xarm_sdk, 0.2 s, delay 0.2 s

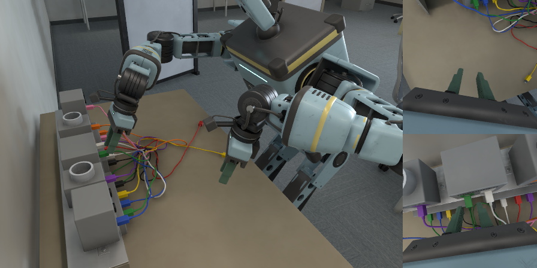R 660 6 151, 46 0 -89, -1 -100 0, 32. L 425 298 185, 26 -16 -95, -52 -85 0, 32. Base. Camera 720 829 680, -34 -78 -53, -92 40 0
right.set_servo_cartesian([659.8, 5.6, 150.6, 179.9, -27.1, -0.3])
right.set_gripper_position(245)
left.set_servo_cartesian([425.0, 297.8, 185.1, 179.7, -17.9, -31.3])
left.set_gripper_position(245)
base.move(0.0, 0.0, 0.0)

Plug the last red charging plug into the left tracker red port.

right.set_servo_cartesian([608.7, -60.7, 173.2, 179.7, -25.3, 3.6])
left.set_servo_cartesian([390.0, 181.1, 160.5, 179.5, -19.8, -52.1])
base.move(0.2, 0.1, 0.0)
